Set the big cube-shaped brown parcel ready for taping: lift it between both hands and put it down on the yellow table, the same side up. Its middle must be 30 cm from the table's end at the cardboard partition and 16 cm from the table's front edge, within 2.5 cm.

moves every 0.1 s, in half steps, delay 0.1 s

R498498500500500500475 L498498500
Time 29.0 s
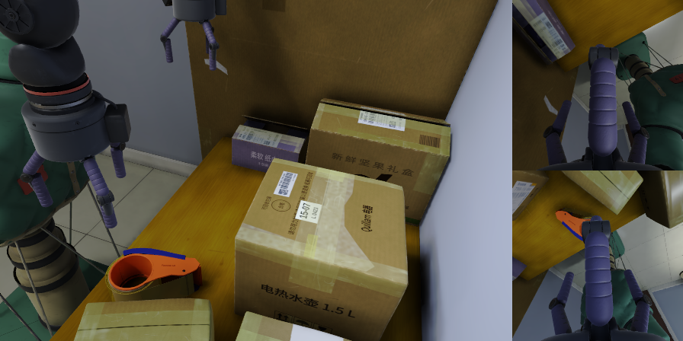C537 R450582338500600500467500406102e377473340 L472569438500600500466500406102e408465481

R506496499500494498500 L512498491501504496500
R518494496499486494500 L535502475499510488500
R533492492496474491500 L563504454499516480500
R547490489495466489500 L588508438500522473500
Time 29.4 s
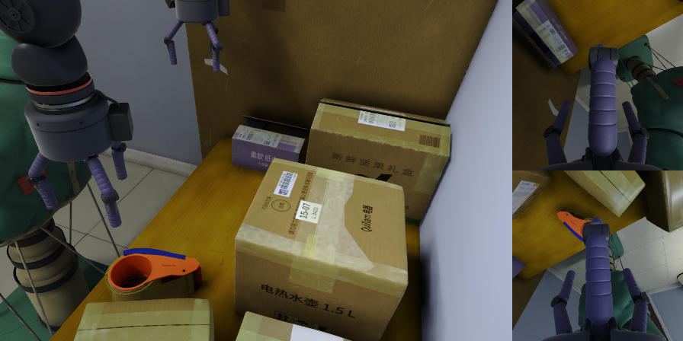C537 R452582338502600500472500404090e377473340 L475570435504600500463502407102e409466479

R559492488495460487500 L602510428501526469500
R569494486497458486500 L609510424502528467500
R574496482494456485500 L611510422502528465500
R579498479494456485500 L611508422499528463500
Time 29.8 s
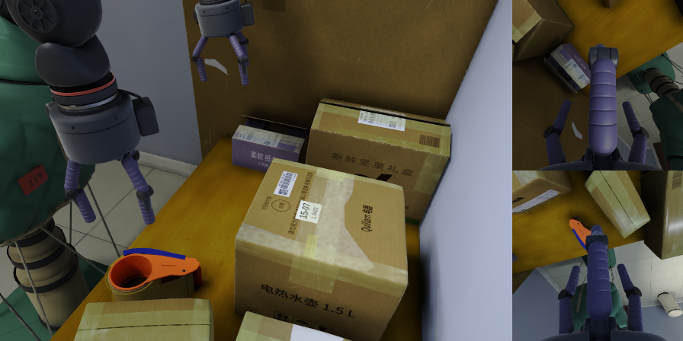C537 R463581336510600498496499400077e381475339 L494572423522598499450511414102e418470472

R585500478494456485500 L610508420499530463500
R591504476494458485500 L611508422499530463500
R596506473494458485500 L611508422499530463500
R602508469496456484500 L610508420499528463500
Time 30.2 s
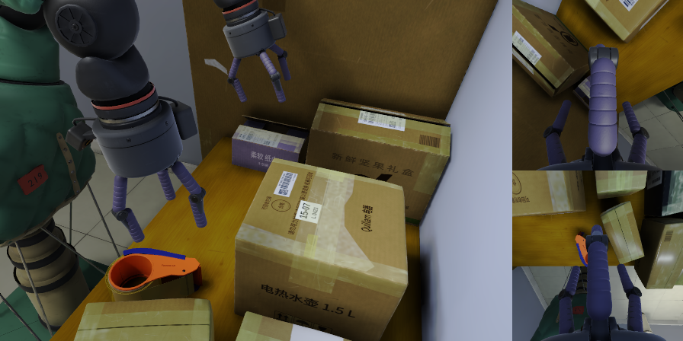C537 R479582331518598499522495403077e389480338 L514574409541591494439523424102e428476463

R609510468496456484500 L610508420499528463500
R613514467494456485500 L610508420499528463500
R619516465494458485500 L609506422499528463500
R623518462494458485500 L607506425500528465500
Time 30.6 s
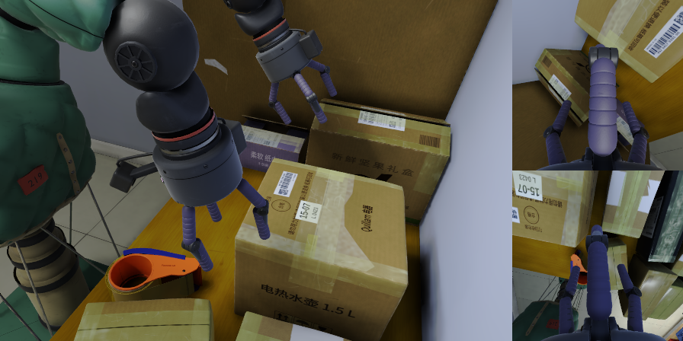C537 R499585325526596502547489412077e400490337 L534576394558580485433536435102e437485454

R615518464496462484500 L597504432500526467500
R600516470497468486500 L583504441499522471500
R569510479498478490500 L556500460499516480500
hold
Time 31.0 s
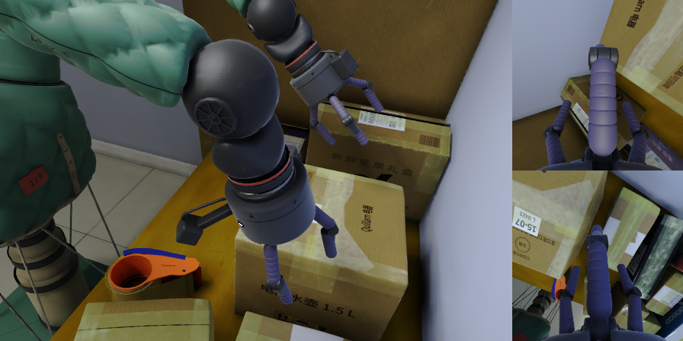C537 R519588319533594507564484425077e414507336 L550578382568569476432549446102e445496446

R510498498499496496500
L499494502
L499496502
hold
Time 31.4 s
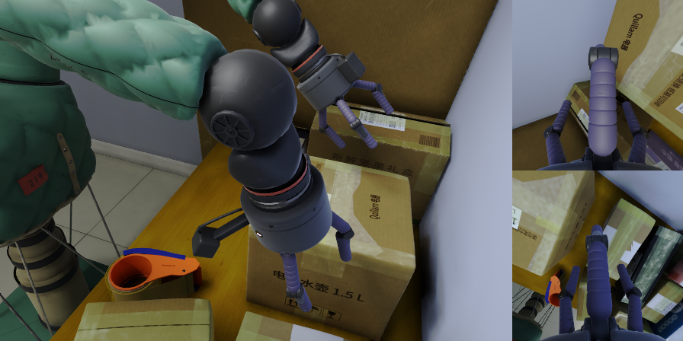C537 R521588318534594508566482427077e417513336 L553578381570567474432551447102e446499444

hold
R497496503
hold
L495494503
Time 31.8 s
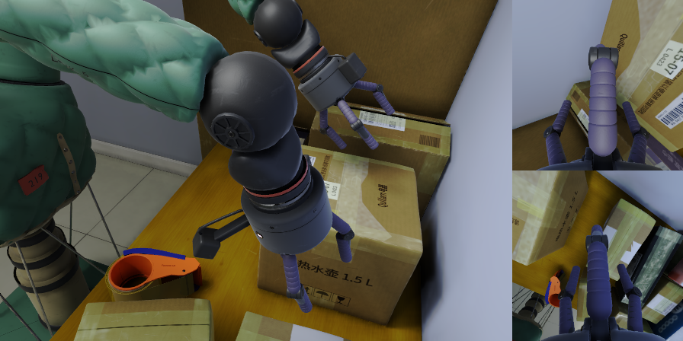C537 R522589318534594508566482427077e417513336 L553578381570567474432551447102e447499444

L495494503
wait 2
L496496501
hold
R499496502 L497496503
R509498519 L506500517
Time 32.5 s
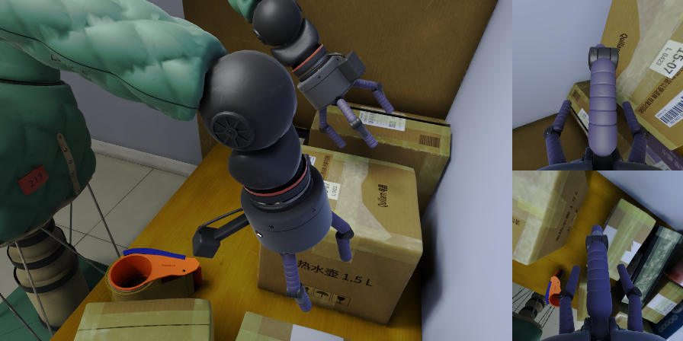C537 R521589318534594508566482427077e417513336 L553577381570567474432551447102e446499444

R521502536498500499500 L521504536
R534514556497500497500 L533516554
R541526566497498495500 L540528562
R536546565 L535550560
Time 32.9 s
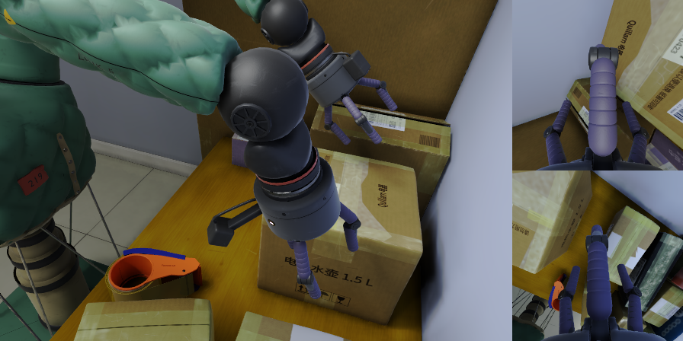C537 R526590324535593507566480428077e420515339 L557579387570567474432551447102e448500447

R530560555499500496500 L528564547
R519570537 L515574529
R512572524 L507574513
R504562518 L498560500
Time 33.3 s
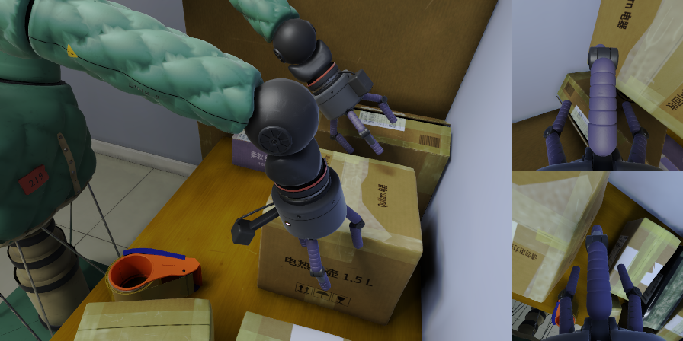C537 R531602334537593506566479428077e424522344 L562591395569567474431550447102e452507450

R502546516 L493544489
R500524518 L490522484498498499500
R503506520 L489508480496496501500
R503498522 L489498480494494501500
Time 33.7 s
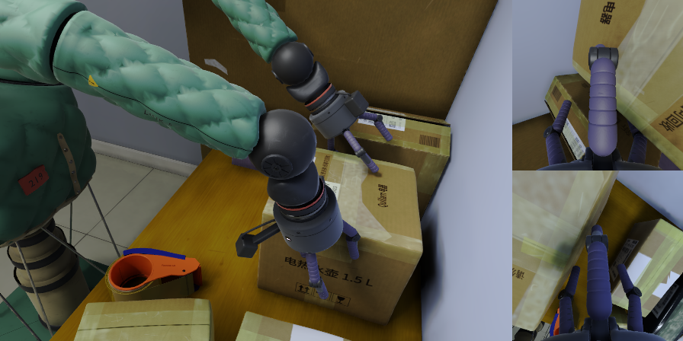C537 R533610337537593507566479428077e426527346 L562599393570567474432550447102e454514448

R504498524 L488496476492494502500
R504498524 L486496475492494502500
hold
hold
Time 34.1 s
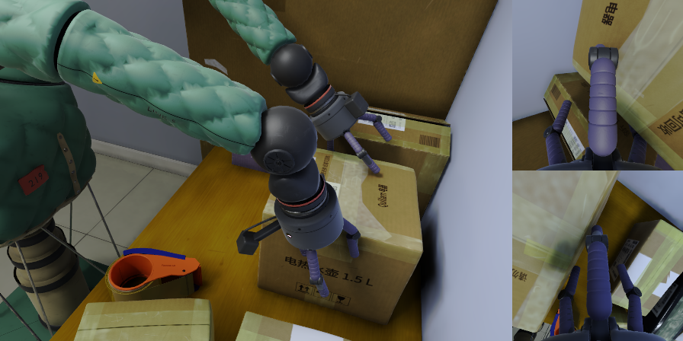C537 R533610337536593505566478428077e427528347 L562599393571567477434550444102e453515447

hold
hold
R501482522 L486484477
R499462523 L485466479
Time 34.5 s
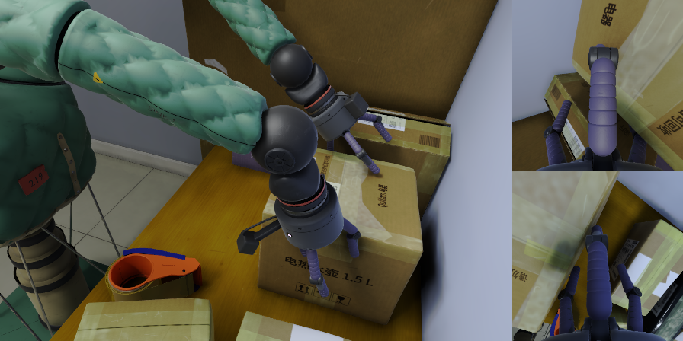C537 R533610337536593505566478428077e427527347 L562599393571567477434551445102e453515447

R493434524 L479440480490498502500
R488408528 L472416484
R478396530 L462404488
R471398532 L456402490
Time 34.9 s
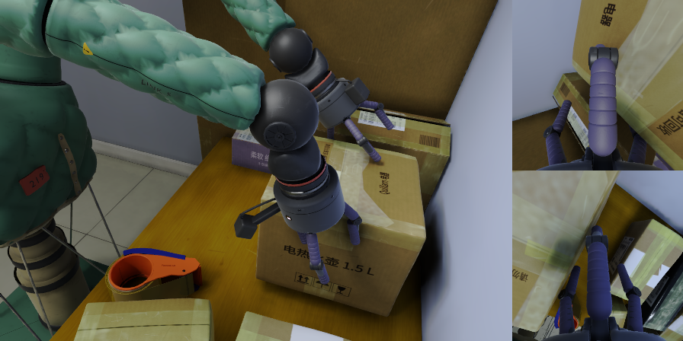C537 R531600337536593504566478428076e425521347 L560590393570567476433551445102e451509448

R467408533 L453412491
R469420532 L454422490e476444510
R478444530 L464448488e487460505
Le497482497
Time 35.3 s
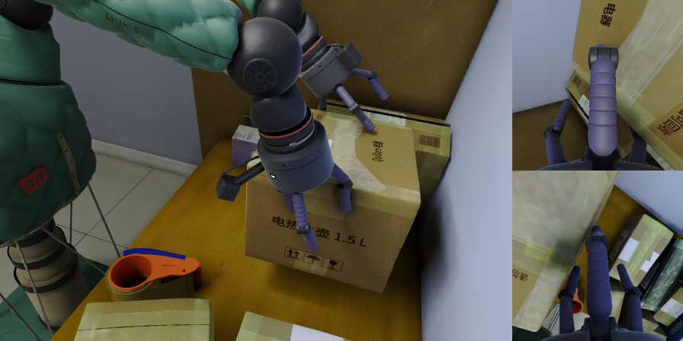C537 R525587340536593504566478428076e419508346 L554577395570567476433551445102e446497452

L485488479
hold
hold
hold
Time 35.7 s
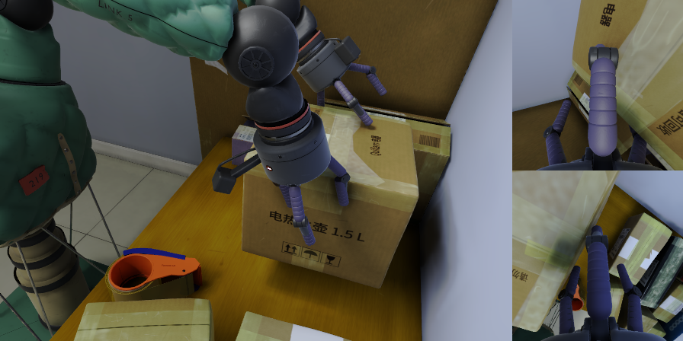C537 R525586340536593504566478428076e418505346 L554576396570567476433551445102e445494453

hold
hold
R486488528 L473492484
R469488534 L454490490
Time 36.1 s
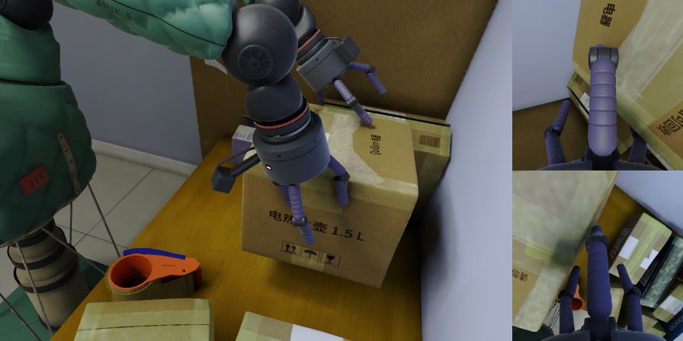C537 R525585340536593504566478428076e417505346 L554575396570567476433551445102e445494453

R446488542 L432490500
R431486547 L417488504
R418488553 L403488509491498504500
R408490555505500497500 L396490513
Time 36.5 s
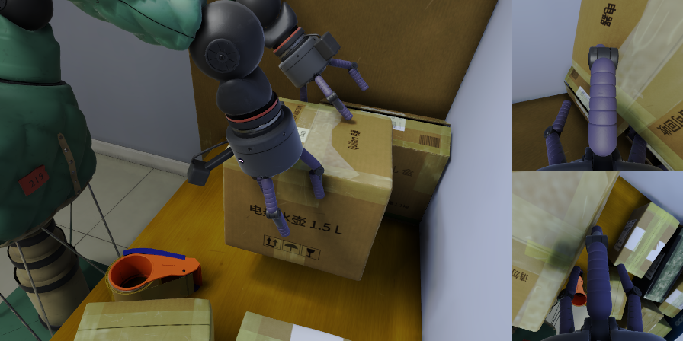C537 R515585344536593504566477428076e411498345 L544575399571566476434551445102e439490457

R403492558 L390490514491500504500
R399492559506502499500 L388492514
R399490559 L388494514491500504500
R401490559 L389496516
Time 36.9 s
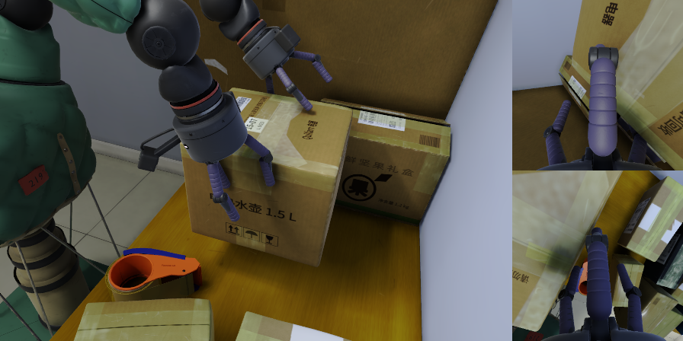C537 R497586350536593503564477427076e400486345 L527574405571566476433552447102e428485464

R407490566505500497500 L393496526489500507500
R416490578 L404496537
R441488598505500497500e474468529 L429496556489500507500
R469494610505500497500 L455502570
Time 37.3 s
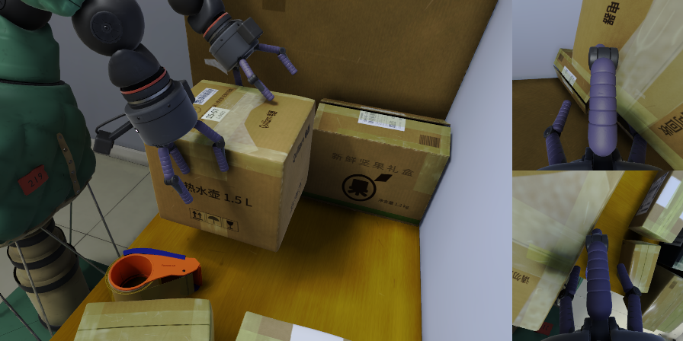C537 R481586359536593503563477426075e388478347 L512574413570566474432552448102e414482471

R497514610 L482522572
R511540596507500496500 L494548559
R513560571 L494570534
R509570547 L490578511
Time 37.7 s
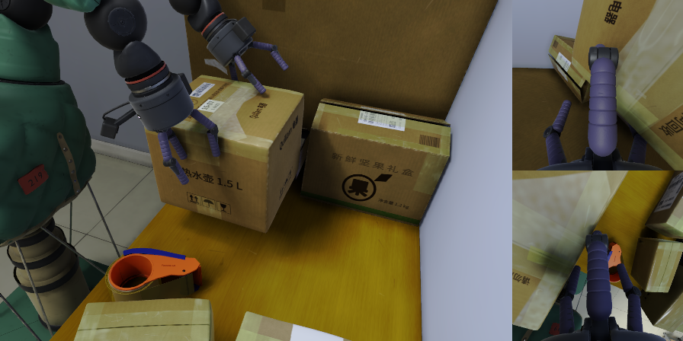C537 R479591374536593502563478425075e390477353 L511579428570566473432552448102e406485478

R507566527 L484576494
R505556519 L484568485
R506542517 L484556483
R506532517 L483544481
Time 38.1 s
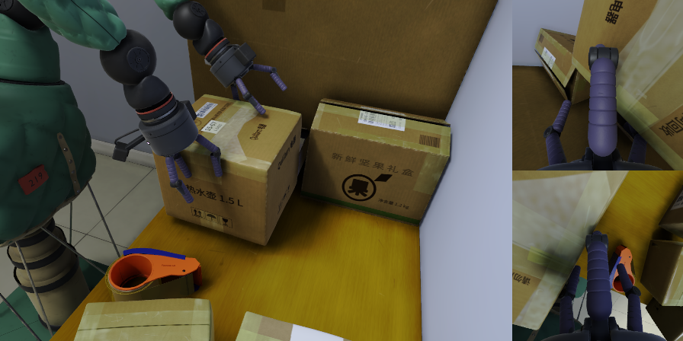C537 R479604377536593502562478425075e397485355 L511592430570566473432552448102e404498476

R508522517 L486534483
R506516515 L483526481
R504510516 L483518479
L485510479
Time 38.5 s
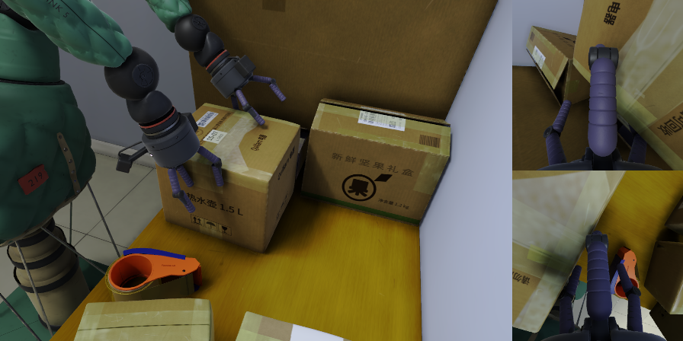C537 R479609377536593503562478425075e400489355 L511598431570566473431551448102e404504475

hold
hold
hold
R497500497502498500500 L489502490
R492494483500498500500 L495496503
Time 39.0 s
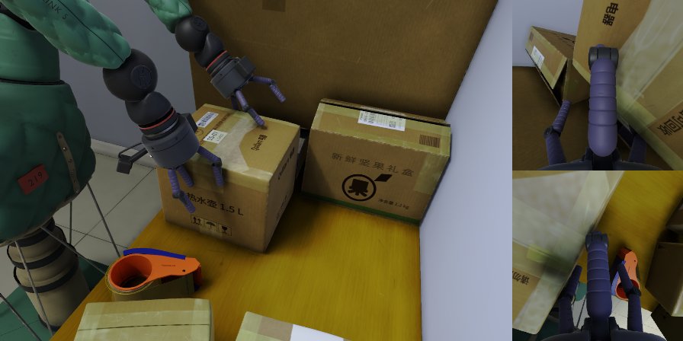C537 R479609378537593504562478425076e400489355 L511598431570566473431551449102e404505475

R482472476494500501500 L494476518493496504500
R473444472486504503500 L491446531498496500500
R465418484481506507500 L483418533e497418530
R462402497479508507500 L474404527504498499500e498394533
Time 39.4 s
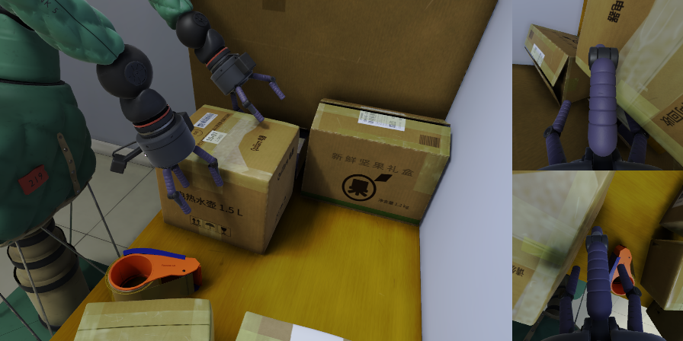C537 R477606374536593501562476425077e397486354 L510596433569567472431549447102e402502476

R462394505483508506500 L469396518506500499500e495390532
R465394506489506505500 L469398516e489396531
R466402506 L470406511506502499500e489404529
R472418505 L476420510
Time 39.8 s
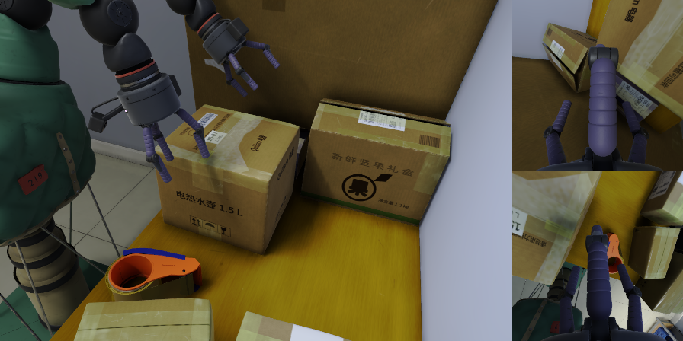C537 R471589374533594490560471425077e387476357 L506578438570567474432551448102e400484482

R480446503 L482450504
L492476502502500500500
hold
hold
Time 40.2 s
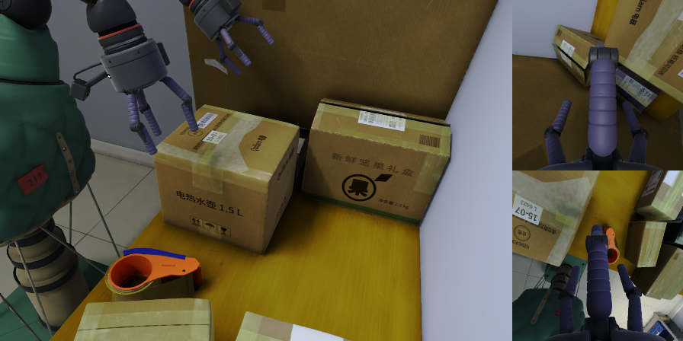C537 R467578375532594489560470425077e380471357 L502568439570567475432552449102e398474485

hold
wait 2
R496496499 L498496499
R496494499 L497494497
hold
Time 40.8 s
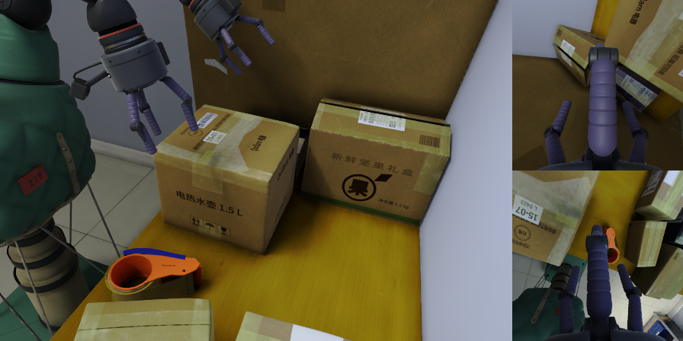C537 R467578375532594489560471425077e380471357 L503568439570567475432552449102e398474485

hold
hold
hold
hold
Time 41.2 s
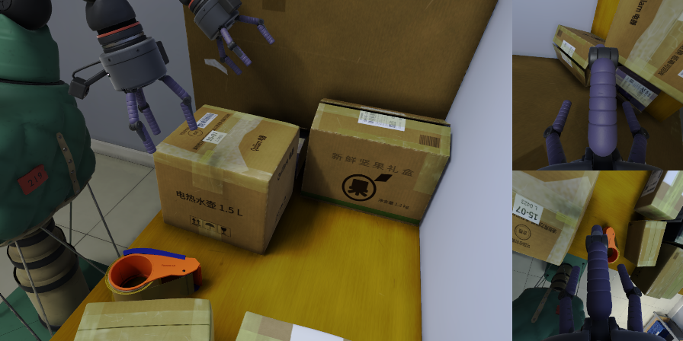C537 R467577375532594489560471425077e379471357 L503568439570567475432552449102e398473485

hold
hold
hold
hold
